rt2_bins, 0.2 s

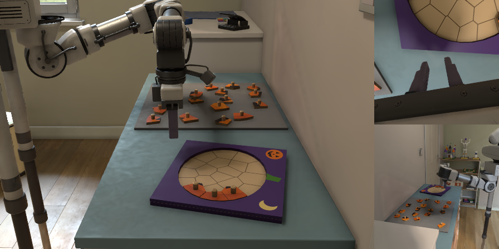R 532 -338 861, 1 0 -100, -23 -97 -1, 32. Base. Camera 342 -1174 1229, 24 89 -38, 96 -26 -1

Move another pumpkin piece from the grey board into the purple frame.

0 126 167 128 127 128 88 182 128 128 128
